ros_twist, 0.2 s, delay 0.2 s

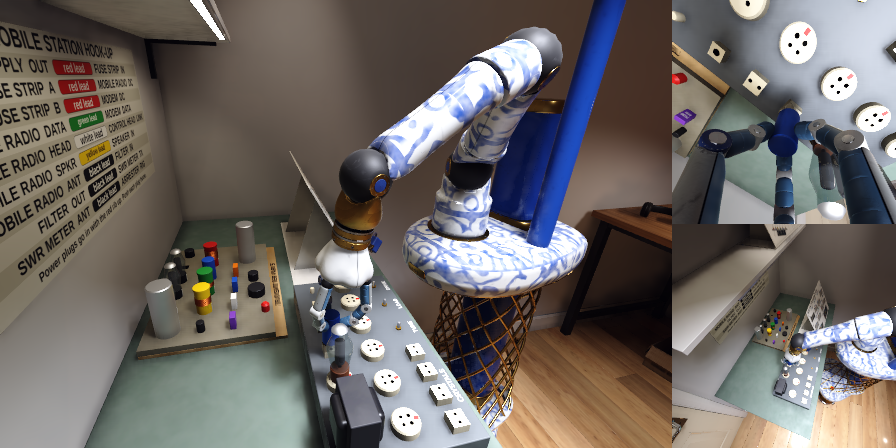R 537 169 126, 14 -10 -99, 9 99 -9, 24, tips 0 -20 146, 17 11 146, -17 10 146. Base. Camera 756 566 497, -45 -80 -40, -88 48 3

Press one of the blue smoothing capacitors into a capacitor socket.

twist: {linear: {x: 0.000, y: 0.001, z: -0.005}, angular: {x: 0.00, y: 0.00, z: 0.00}}
gripper: {position: 0.009}
thumb: {thumb_x: 0.000, thumb_y: 0.000, thumb_z: 0.000}
index: {index_x: 0.000, index_y: 0.000, index_z: 0.000}
middle: {middle_x: 0.000, middle_y: 0.000, middle_z: 0.000}
cmd_vel: {linear: {x: 0.000, y: 0.000}, angular: {z: 0.00}}
